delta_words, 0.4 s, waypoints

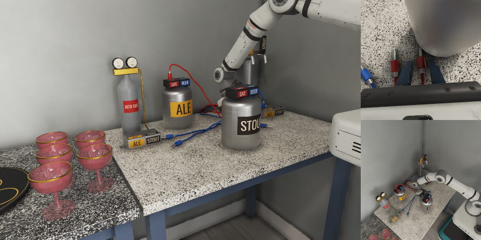R 223 341 952, 20 85 -49, -92 0 -38, 32. Camera 375, -1 31 95, 100 4 0

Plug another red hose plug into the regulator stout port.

R right 1 down 20 near 4 tipaway 2 tipleft 1
